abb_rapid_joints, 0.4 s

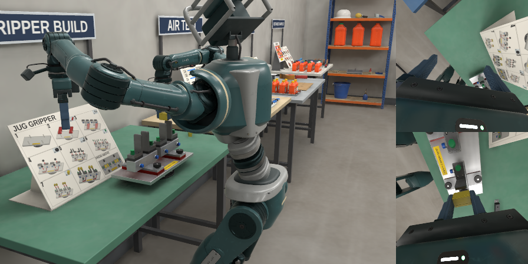R joints 108 44 -99 121 -76 87 -15, 366 -142 218, -1 1 -100, 100 1 -1, 36. L joints 143 73 -123 106 -71 104 -103, 381 383 316, 0 0 -100, 71 -71 0, 110. Torso joints 391. Base. Camera -408 1186 578, 41 -87 -27, -91 -43 0
T_ROB_R: MoveAbsJ [108.3,43.8,-98.6,121.0,-75.8,86.7,-14.9], vmax, fine, tool0;
T_ROB_R: g_MoveTo 36.4;
T_ROB_L: MoveAbsJ [143.0,72.5,-122.7,106.3,-70.7,103.5,-103.3], vmax, fine, tool0;
T_ROB_L: g_MoveTo 110.0;
Set_torso [390.7];
Set_base [0.0,0.0,0.0];

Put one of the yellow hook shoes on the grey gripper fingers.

T_ROB_R: MoveAbsJ [107.1,41.5,-99.0,121.1,-77.5,85.4,-12.5], vmax, fine, tool0;
T_ROB_R: g_MoveTo 0.0;
